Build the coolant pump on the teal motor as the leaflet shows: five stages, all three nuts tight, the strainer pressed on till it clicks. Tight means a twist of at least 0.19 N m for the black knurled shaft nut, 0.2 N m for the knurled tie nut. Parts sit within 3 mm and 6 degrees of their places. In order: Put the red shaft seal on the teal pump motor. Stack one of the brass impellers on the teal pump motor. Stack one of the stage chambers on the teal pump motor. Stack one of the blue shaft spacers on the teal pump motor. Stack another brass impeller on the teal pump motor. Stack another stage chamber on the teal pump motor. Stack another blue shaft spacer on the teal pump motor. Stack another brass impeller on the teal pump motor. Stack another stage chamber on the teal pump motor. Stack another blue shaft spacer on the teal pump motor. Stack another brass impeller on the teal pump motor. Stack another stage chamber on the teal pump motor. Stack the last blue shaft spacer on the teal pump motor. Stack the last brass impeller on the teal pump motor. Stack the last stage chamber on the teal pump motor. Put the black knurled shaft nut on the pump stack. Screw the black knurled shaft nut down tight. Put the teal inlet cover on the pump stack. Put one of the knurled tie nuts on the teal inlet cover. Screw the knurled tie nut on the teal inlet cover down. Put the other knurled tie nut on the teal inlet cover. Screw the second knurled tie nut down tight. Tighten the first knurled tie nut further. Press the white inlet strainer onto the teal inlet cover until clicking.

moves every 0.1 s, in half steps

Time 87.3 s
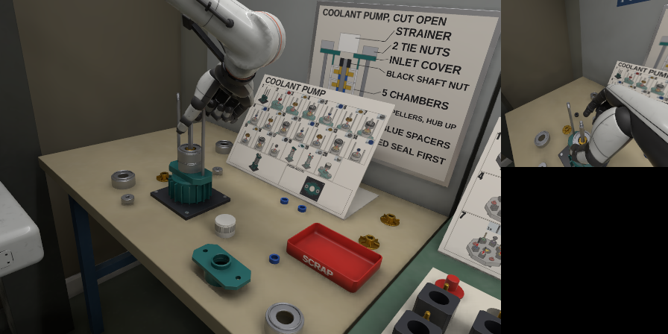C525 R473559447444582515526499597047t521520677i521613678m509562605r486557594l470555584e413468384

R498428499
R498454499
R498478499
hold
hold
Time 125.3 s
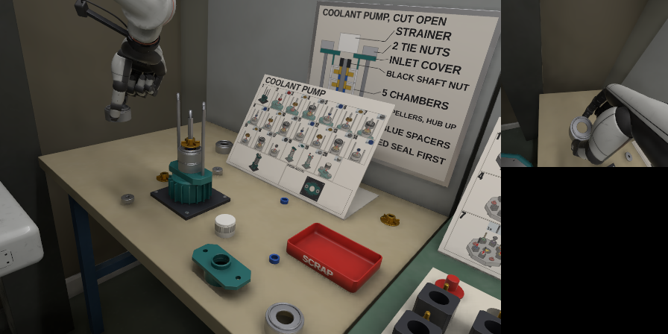C525 R426560461471596496487500599034t522529676i522603678m509564589r485561579l469560572e376460377

R546440483499512502500
R571438475499518502500
R582438472500520500500
R586440473500520500500
R586438473498520499500
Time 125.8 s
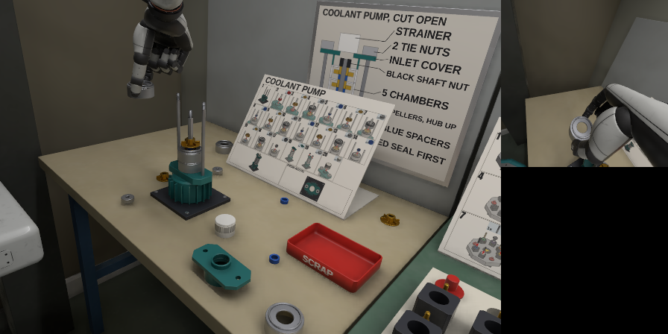C525 R444543455470595502503498600034t522529676i522603678m509564589r485561579l469560572e377460377

R586440471498520499500
R586440471500520500500
R581450474500520500500
R573484476498518499500
R561526481498514499500
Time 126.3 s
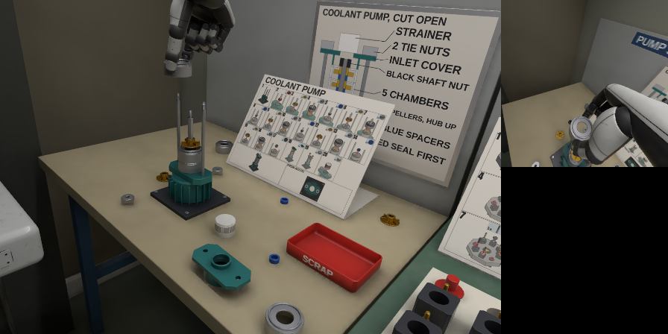C525 R467530448470595508521499598034t522529676i522603678m509564589r485561579l469560572e386460380

R539560487500508500500
R516576494501504498500
R501566498
R498546501
R498522499
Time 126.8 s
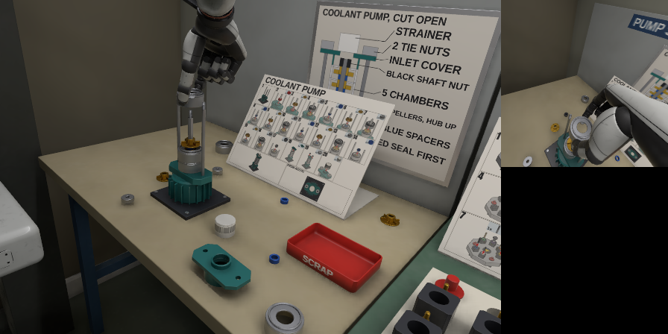C525 R472546447470595509525499597034t522529676i522603678m509564589r485561579l469560572e392461381

R498506499
hold
hold
R498504499
R498512499
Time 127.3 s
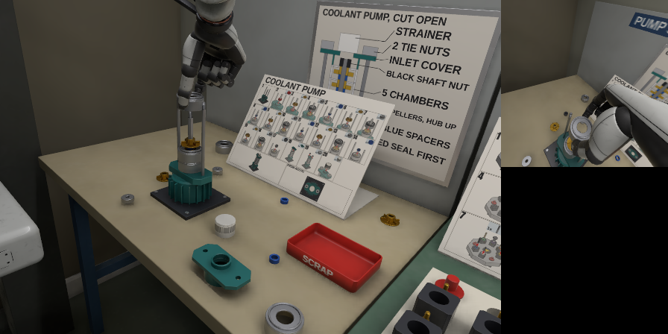C525 R472548447471595509525499597034t522529676i522603678m509564589r485561579l469560572e392461381

R498518499
R498520499
R500520500
R500522500
R499530498
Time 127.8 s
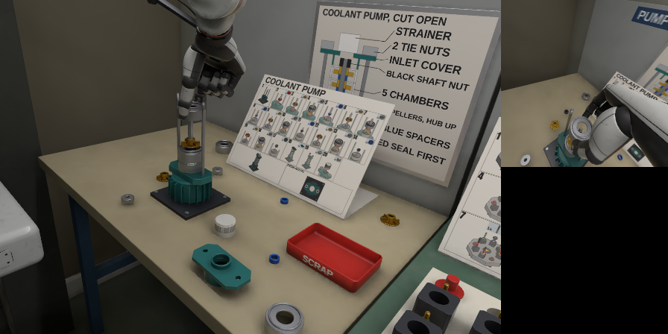C525 R472554447471595509525499597034t522529676i522603678m509564589r485561579l469560572e393462381

R499540498
R500554500
R500564500
R499554498
R499536498
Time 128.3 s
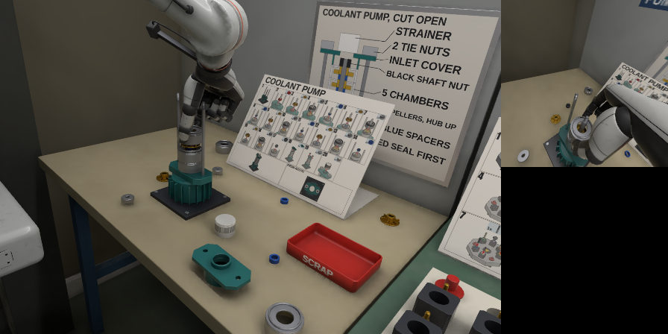C525 R472569447470595509525499597034t522529676i522603678m509564589r485561579l469560572e399463383

R498522499
R498512499
R499504498
hold
hold
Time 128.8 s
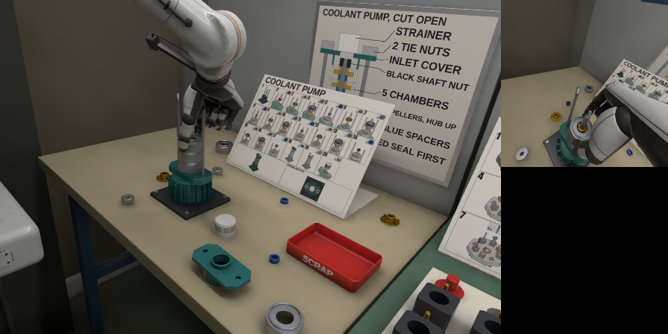C525 R472572447471595509525499597034t522529676i522603678m509564589r485561579l469560572e400464383

hold
R498498499t501508499i501492499
Rt501500500i500499500
Rt500499500i500501500
Rt500499500i500501500
Rt500498500i500502500
Rt500498500i500502500
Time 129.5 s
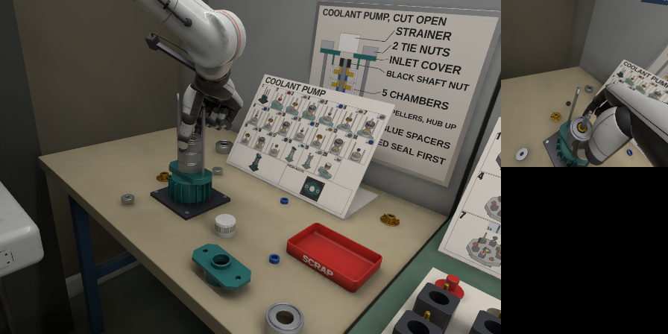C525 R472572447471595509525499597038t522526677i522606678m509564589r485561579l469560572e400464383

Rt500493500i500507500m500498506r500497504l501497503
Rm500497510r501496505l500498504
Rm500497511r500498508l501498508
Rm500500509r500499506l501499505
Rt499500500m500501506
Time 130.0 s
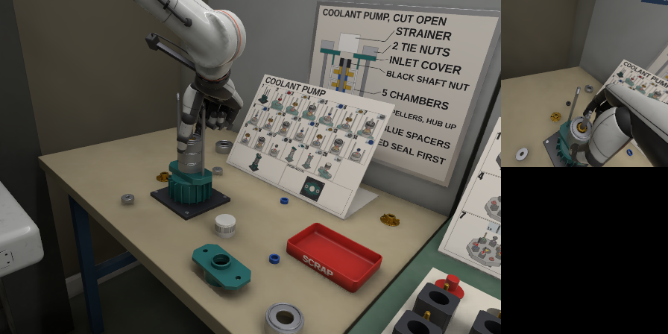C525 R472572447471595509525499597046t522519677i522612678m509561603r486557589l469556580e400464383

Rr500500503l500500502
R500494500m500500502r500500503l500500502
R500482500r500500503l500500502
R498462499r500500503l501500502
R498440499l501500502
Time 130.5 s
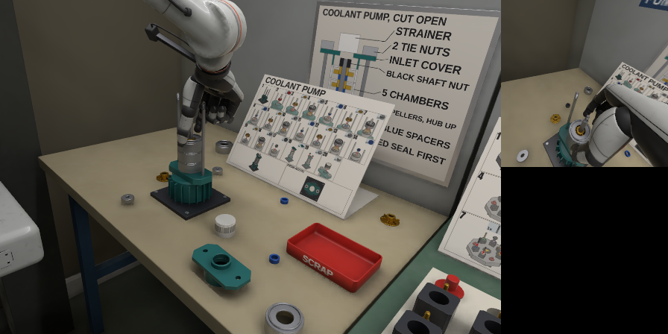C525 R472567447471595509525499597046t521520677i522612678m509562605r486557593l469556583e398463383

R498426499
R500422500l500499501
R500434500
R499454498
R499476498
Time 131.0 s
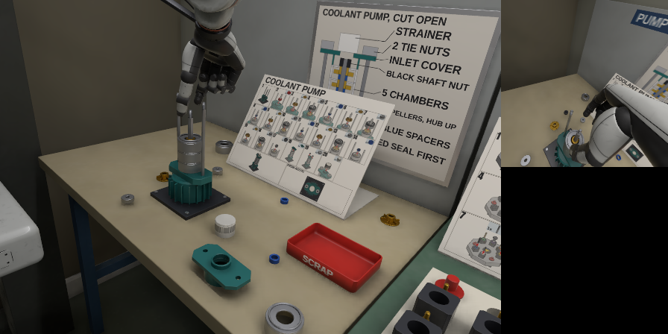C525 R472550447471595509525499597046t521520677i522612678m509562605r486557594l469555585e392461381

R500490500499500502500l501500500
hold
hold
hold
Rt500499500i500502500
Rt500492502i499511502
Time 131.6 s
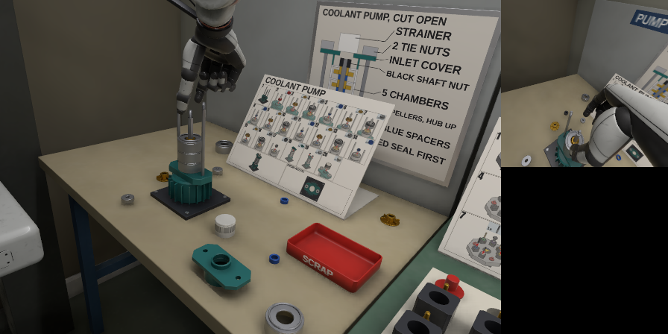C525 R472550447471595508525499597048t521519677i522614678m509562605r486557594l470555585e392461381

Rt500479501i499523501
Rt500473499i500525499
Rt501478498i501522497
Rt500485497
hold
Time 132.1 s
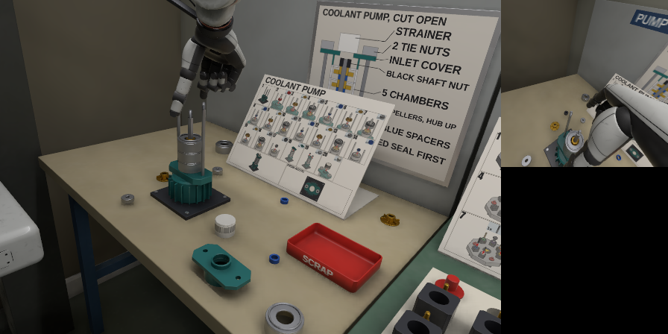C525 R472550447471595509525499597097t522486676i522647676m509562605r486557594l470555585e392461381

Rt500497499
Ri500501500
hold
Rt500507502i500492502
R498486499t500513502i500488502
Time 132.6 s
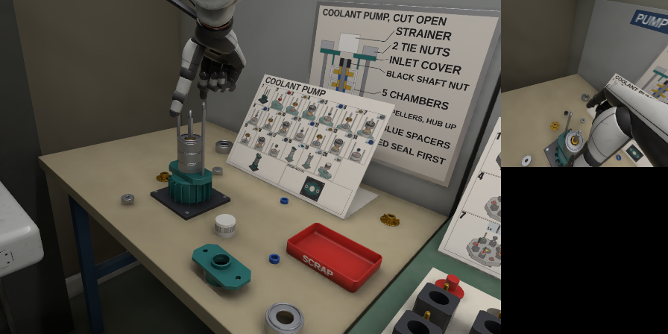C525 R472550447470595508525499597093t521488676i522643678m509562605r486557594l470555585e392461381

R498470499t500516501i500489501
R501446498t500511500i500490500
R501426496t500509500i500489500
R509440490500506500500t500511500i500488500
R519472482501512502500t500511500i500489500
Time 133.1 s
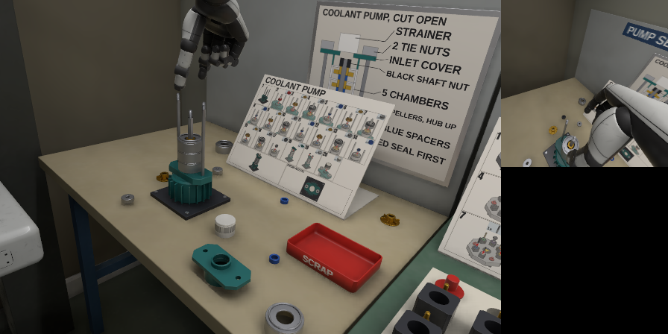C525 R473536446471595510528499596062t522509677i522623678m509562605r486557594l470555585e389461380

R530510473505520505500t500510500i500489500
R539538463507528504500t500509499i500488494
R545554456507532504500t500509495i500488488
R550558453505534503500t500509490i502488480
R552560452505536503500t501509483i502490485
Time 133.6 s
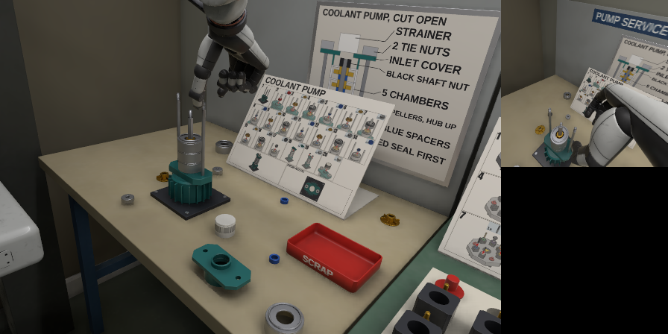C525 R485547436471593523553495584035t522526669i523601660m509562605r486557594l470555585e392461379

R550560451507536504500t500504490i502490492
R548560453508536502500t501504490i501491499
R550562453506538502500t501508494i500495500
R550562453505538503500t502511495i500498500
R548562453505536503500t501510498i500499500
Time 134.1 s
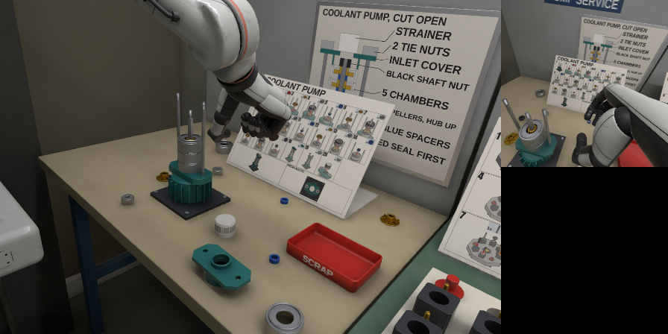C525 R500563424476589539578494562018t524538655i524592657m509562605r486557594l470555585e399463376

R547558455504536501500t499496502i500497499m500500499
R546558458504538501500t500498500i500499500m499500500
R540554467505536503500t500500499
R536548481506536502500t501506497i501497499m500500499r500500499l500500499
R533544492504534501500t501504500i500501500m500500501r500500501l500500501
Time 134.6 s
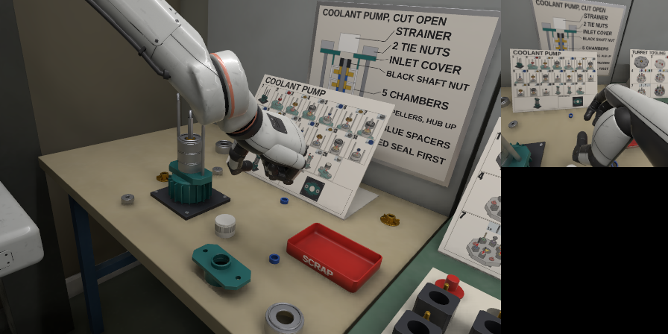C525 R512577416488585550594494533014t524540654i525590656m509561604r486557593l470555584e407466374

R531544502504532501500t500503500r500500501l500500501
R536550522504530501500i499501500
R540558544503528503500
R538556566501526502500r500500499
R530548582502526501500
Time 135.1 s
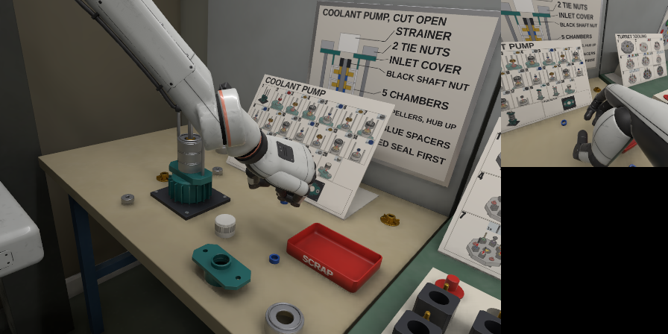C525 R524591428497583556600497508013t524542654i524591656m509561606r486557594l470555585e417470378

R522540587502526499500
R520536582504524501500
R517534575504522501500
R516534564502518501500
R509534544500514500500
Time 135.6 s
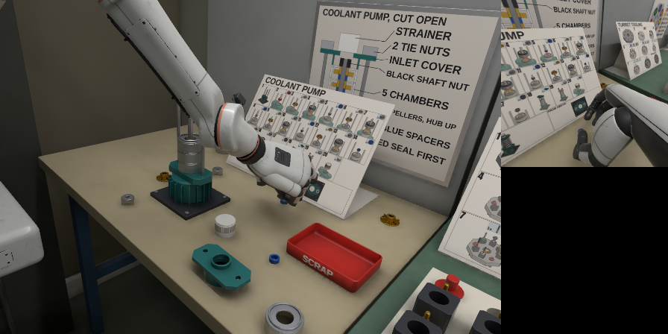C525 R530601448507581558599500489013t524542654i524591656m509561606r486557594l470555585e424476390

R504534524
R500526508
R498512501
hold
hold
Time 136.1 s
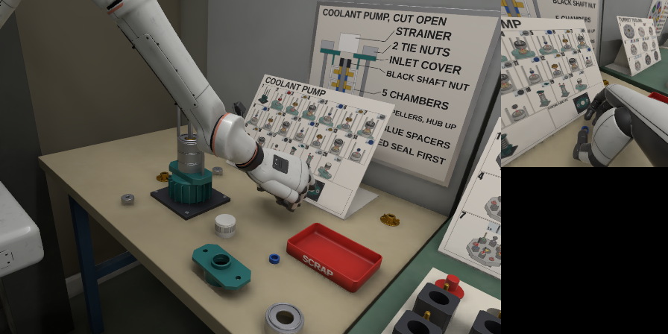C525 R530605450508581558599499487013t524542654i524591656m509561606r486557594l470555585e427479392

hold
R502504499
R507512498
R509520496502500499500
R507524498
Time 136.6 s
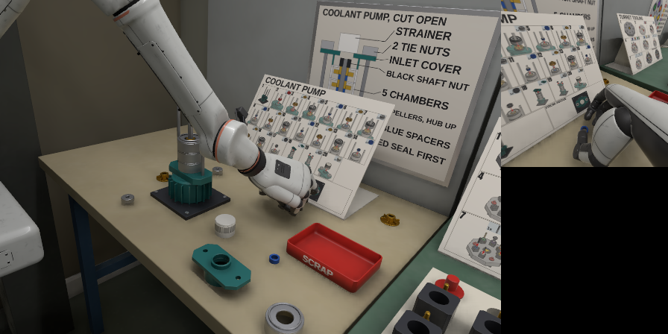C525 R532609449508581559599499488013t524542654i524591656m509561606r486557594l470555585e430481393

R502524499
R501516498500500500500
R499508498
hold
hold
Rt500504500i500495500
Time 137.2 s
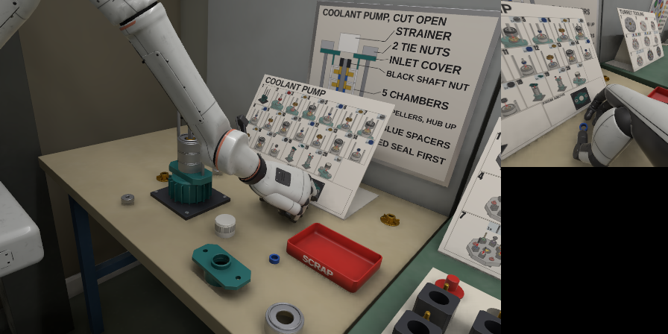C525 R532612449508580559599499488013t524542654i524591656m509561606r486557594l470555585e432483393

hold
Rt500504500i500495500
Rt500503500i500495500
Ri500495500
Rt500502500i501494500
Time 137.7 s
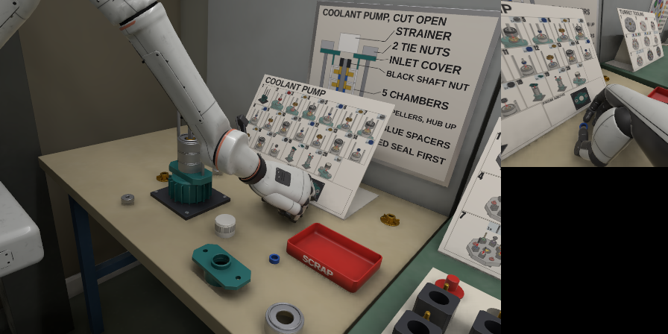C525 R532612449508580559599499488004t524548655i525585657m509561606r486557594l470555585e432483393

Rt500503500i501494500
Rt500499500i500499499l500500499
Rt500502498i500497497m500501498r500500498l501500498
Rt501503497m500500496r500500496l501500496
Rt501505498i501496498m500500495r500500496
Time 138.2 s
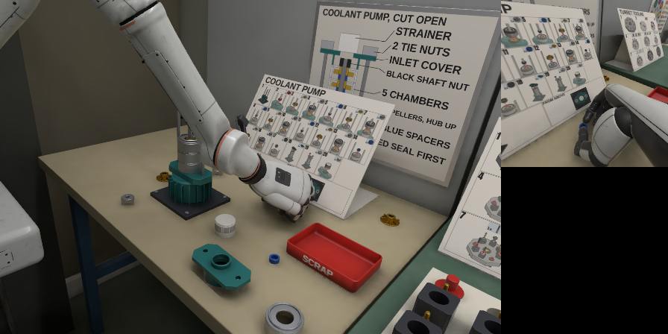C525 R532612449508580559599499488004t524547654i526582656m509562603r486557592l470555583e432483393

Rt501506498i501495498m500500495r500500496l501501496
Rm500500495r500500496l501501496
Rt501507498i501494498m500500496r500501496
Rm500500496r500501496l500501497
R498490499m500500496r500501496l500501497
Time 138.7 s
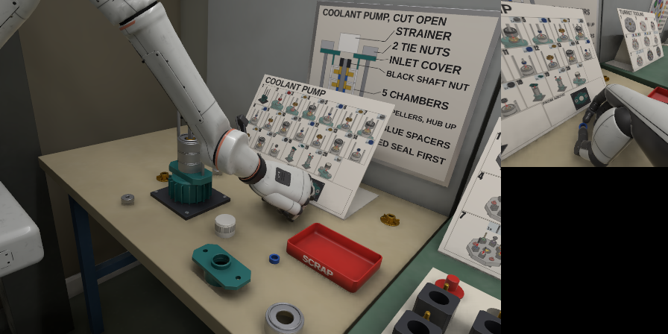C525 R532612449508580559599499487003t525547655i526582657m509562596r486558585l470557577e432483393

R498474501m500500496r500501496l500501497
R494458507500498500500t500507497m500501496l500501497
R486452513500496500500m500501497r499502498
R479452523500490500500
R472454534500480500500m500501498r499502498l500501499
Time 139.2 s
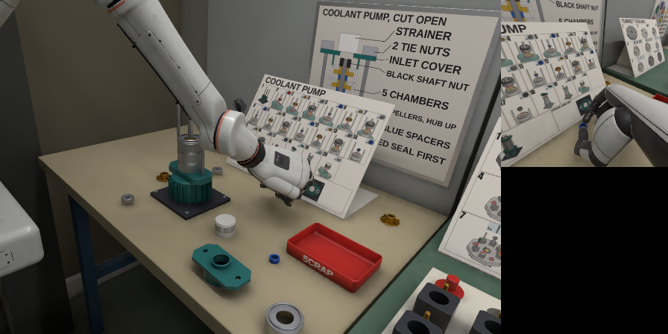C525 R530602452506580559600499491004t524548655i526583657m509563590r486559581l469558573e426478392

R468454543500472500500
R459448553500466500500
R451442559500464500500
R447436567502464501500
R445436566501462502500
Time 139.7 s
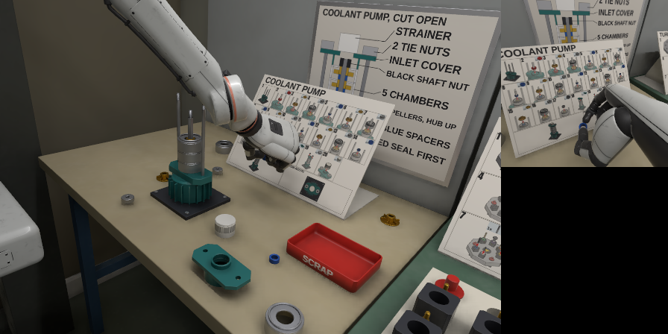C525 R518588468490581558598498520004t524548655i526583657m509564589r486560580l469559572e419473392

R445436558499460502500
R445434550499460502500
R446436533501460502500
R445438519501460502500
R446442500501460502500
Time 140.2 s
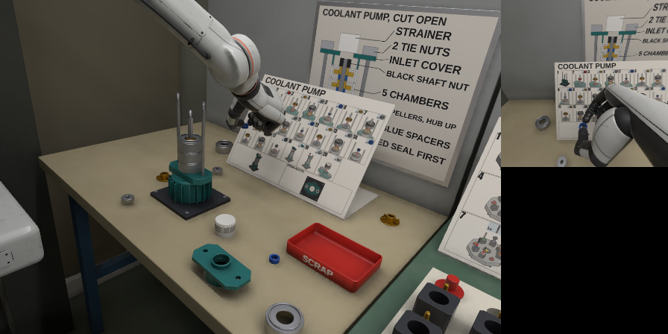C525 R502572479470582550585499553004t524548655i526583657m509564589r486560580l469559572e413470392

R448442486501460502500
R450444470501460502500
R449446458501460502500
R448448445501460502500
R447450434501458504500
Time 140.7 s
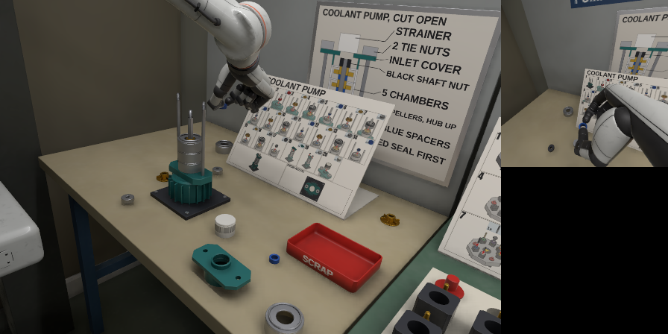C525 R487558470456582536561498579004t524548655i526583657m509564589r486560580l469559572e409467388

R449448428499458504500
R451452429499460504500
R455458436499462504500
R462470447499464504500
R472496459499474504500
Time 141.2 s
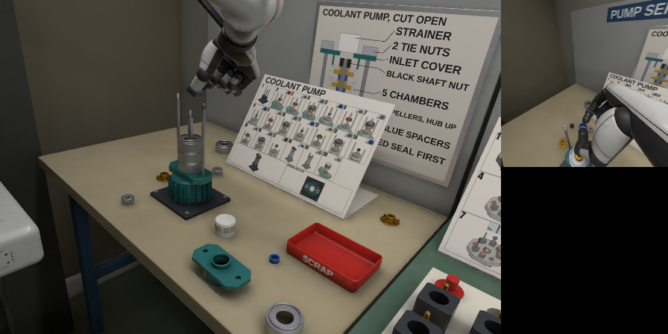C525 R474546451447582519532498595004t524548655i526583657m509564589r486560580l469559572e406466384

R479520472498484506500
R488534484
R497536495
R500520500t501505498i500496498r500501500
R498506499t501503498i500497498m500500502r500500501l501499501
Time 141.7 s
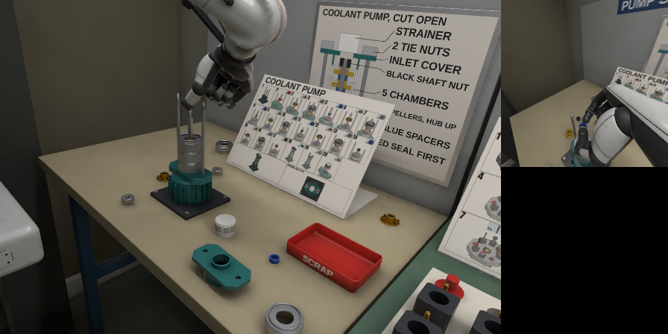C525 R471553448443581515525500597004t524548655i526583657m509564589r486560580l469559572e410467384

Rm500499504r500499503l501499502
Rm500499504r500499503l501499503
R499500498m500499503
R501506498
R501514498
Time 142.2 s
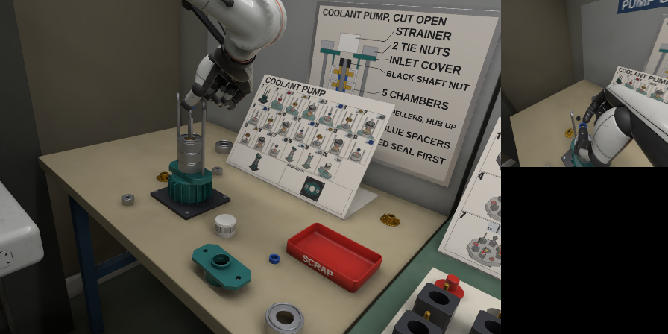C525 R471554447443581515525500597003t525548655i525583657m509562593r486560583l469558575e410467384

R500520500m500500501r500500501l501499501
R498522499
R498522499
R499524498
R499536498501500498500
